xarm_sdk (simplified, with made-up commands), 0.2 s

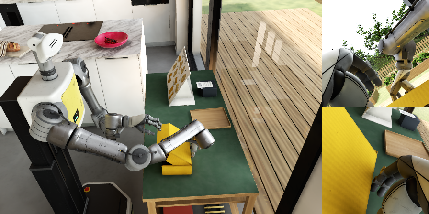R 701 -20 884, -24 1 -97, 21 98 -5, 45, tips 14 21 134, 26 81 135, 7 81 135, -11 43 72. L 505 -5 1039, 72 -2 -70, -70 2 -72, 37, tips 14 -24 134, 26 -77 135, 7 -78 135, -11 -43 71. Base. Camera 568 -995 1967, -2 79 -61, 100 -1 -5
right.set_servo_cartesian([700.9, -20.1, 884.0, -177.2, -13.9, 167.1])
right.set_gripper_position(365)
right.move_thumb(13.6, 20.5, 134.4)
right.move_index(25.7, 81.3, 135.4)
right.move_middle(6.8, 81.3, 135.3)
right.move_ring(-10.6, 43.3, 71.6)
left.set_servo_cartesian([504.5, -5.4, 1038.6, -134.1, 0.0, -91.6])
left.set_gripper_position(305)
left.move_thumb(14.2, -23.7, 134.1)
left.move_index(25.7, -76.5, 135.5)
left.move_middle(7.0, -77.7, 134.8)
left.move_ring(-10.9, -43.3, 71.0)
base.move(0.0, 0.0, 0.0)

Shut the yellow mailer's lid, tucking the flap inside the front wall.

right.set_servo_cartesian([700.8, -20.1, 884.0, -177.2, -13.8, 167.1])
right.set_gripper_position(367)
right.move_thumb(13.7, 20.5, 134.4)
right.move_index(26.5, 81.6, 135.6)
right.move_ring(-10.6, 43.2, 72.1)
left.set_servo_cartesian([519.8, -6.6, 1047.6, -139.2, 0.1, -91.6])
left.set_gripper_position(327)
left.move_thumb(13.6, -22.4, 134.0)
left.move_index(25.7, -78.5, 135.1)
left.move_middle(6.9, -78.6, 134.7)
left.move_ring(-10.9, -43.3, 71.1)
base.move(0.0, -0.1, 0.0)
